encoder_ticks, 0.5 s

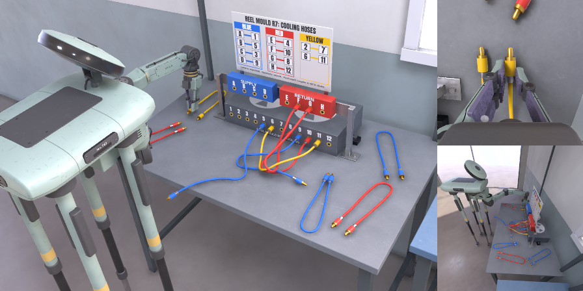R joints -55 97 91 71 -101 -102 159, 766 207 44, -20 -2 -98, -9 100 -1, 16. Torso joints 614. Base. Camera -596 -1094 1210, 61 52 -60, 59 -80 -11
1419,3148,3085,2852,898,890,3860,16,614,0,0,2048

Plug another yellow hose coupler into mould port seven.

1426,3191,3059,2829,870,846,3866,0,613,0,0,2048
